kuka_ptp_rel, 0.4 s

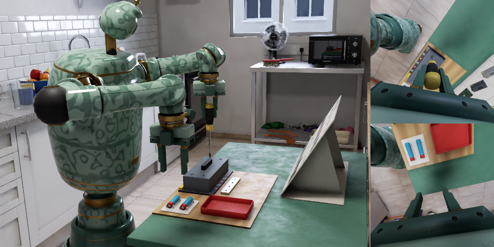R joints 117 73 -103 121 -119 109 -72, 417 -338 177, 0 1 -100, 99 -11 0, 50. L joints 109 32 -85 116 -119 120 152, 411 105 227, -2 3 -100, 95 31 0, 29. Torso joints 276. Base. Camera 768 -1375 568, -28 93 -24, 96 28 -3

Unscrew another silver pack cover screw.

L: PTP_REL {A1 -0.78, A2 -0.08, A3 0.85, A4 -0.29, A5 -0.63, A6 0.93, A7 6.71}
L: GRIP(19.0)
